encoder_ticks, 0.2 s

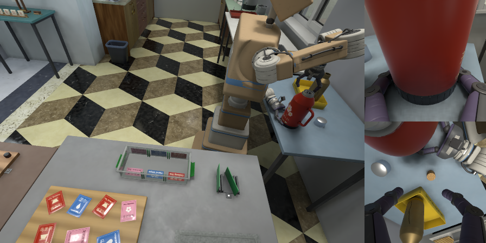R joints 117 -10 -104 91 -63 16 47, 354 45 968, 11 16 -98, -84 54 0, 71, tips 0 -48 146, 0 39 147. L joints 4 16 -62 93 6 -1 101, 324 -69 790, 57 -80 -18, -82 -58 0, 100, tips 0 59 146, 0 -58 147. Torso joints 482. Base. Camera -163 -1023 1552, -13 70 -71, 97 25 6
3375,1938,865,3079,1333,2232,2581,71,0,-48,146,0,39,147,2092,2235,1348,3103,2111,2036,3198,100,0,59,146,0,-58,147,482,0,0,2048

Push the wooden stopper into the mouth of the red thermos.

3280,1881,819,3033,1377,2110,2634,60,0,-40,146,0,35,147,2092,2236,1348,3104,2112,2037,3197,85,0,19,144,0,4,133,482,0,0,2048
